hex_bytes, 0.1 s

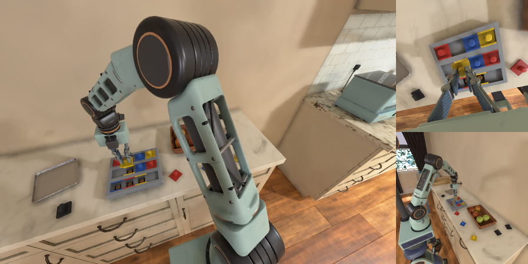R -318 515 388, -8 100 4, 96 7 28, 18. Base. Camera 637, 0 68 73, 100 0 0

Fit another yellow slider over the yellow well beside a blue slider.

7E974884A80A7F77E7EF6800800800
